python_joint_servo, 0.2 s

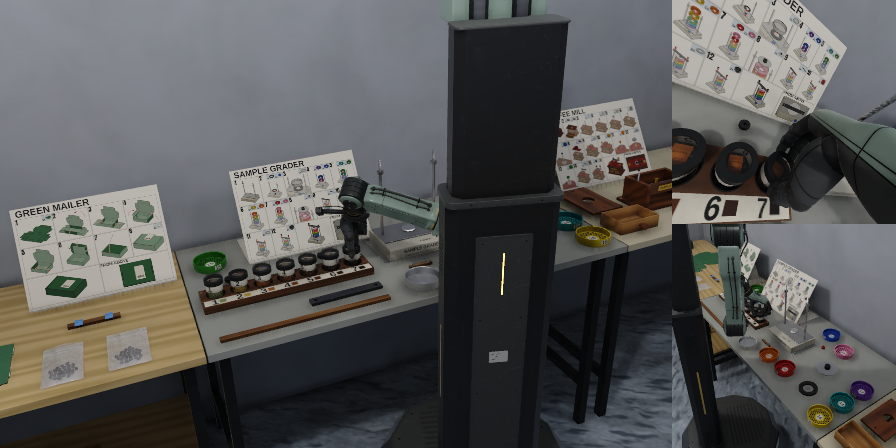R joints -77 -7 115 -38 -100 74, 276 321 75, 1 1 -100, 100 -10 1, 45, tips 19 23 148, 32 87 149, 7 86 149, -14 51 68. Torso joints 667. Base. Camera -1434 398 957, 91 -2 -42, -5 -100 -6
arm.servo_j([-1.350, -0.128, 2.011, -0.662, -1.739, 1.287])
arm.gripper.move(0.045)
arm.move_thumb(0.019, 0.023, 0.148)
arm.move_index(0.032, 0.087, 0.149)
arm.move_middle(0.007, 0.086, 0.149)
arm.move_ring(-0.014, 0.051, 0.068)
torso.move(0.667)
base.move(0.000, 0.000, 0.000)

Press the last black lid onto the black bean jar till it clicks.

arm.servo_j([-1.346, -0.132, 1.989, -0.654, -1.723, 1.293])
arm.gripper.move(0.030)
arm.move_thumb(0.022, 0.058, 0.139)
arm.move_index(0.029, 0.070, 0.146)
arm.move_middle(0.007, 0.070, 0.144)
arm.move_ring(-0.013, 0.050, 0.068)
torso.move(0.666)
